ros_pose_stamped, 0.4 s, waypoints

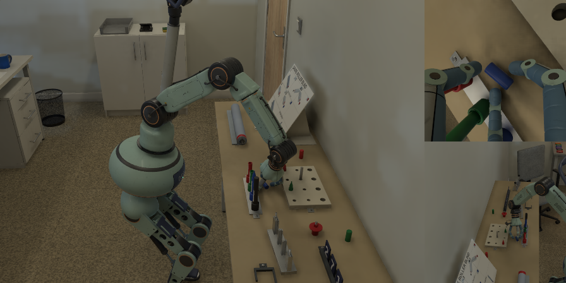R 425 -53 805, -28 43 -86, 48 -71 -51, 41, tips 0 -29 146, 25 14 146, -25 14 146. Base. Camera 588 -1475 1793, -23 84 -49, 97 26 -1
pose: {position: {x: 0.4245, y: -0.0529, z: 0.8050}, orientation: {x: -0.923, y: -0.281, z: 0.073, w: 0.253}}
gripper: {position: 0.0415}
thumb: {thumb_x: 0.0000, thumb_y: -0.0286, thumb_z: 0.1464}
index: {index_x: 0.0251, index_y: 0.0145, index_z: 0.1460}
middle: {middle_x: -0.0249, middle_y: 0.0144, middle_z: 0.1461}
base: {forward: 0.0000, left: 0.0000, turn_left: 0.000}

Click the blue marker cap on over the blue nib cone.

pose: {position: {x: 0.4244, y: -0.0528, z: 0.8018}, orientation: {x: -0.923, y: -0.281, z: 0.073, w: 0.253}}
gripper: {position: 0.0417}
thumb: {thumb_x: 0.0000, thumb_y: -0.0287, thumb_z: 0.1462}
index: {index_x: 0.0258, index_y: 0.0146, index_z: 0.1462}
middle: {middle_x: -0.0250, middle_y: 0.0143, middle_z: 0.1460}
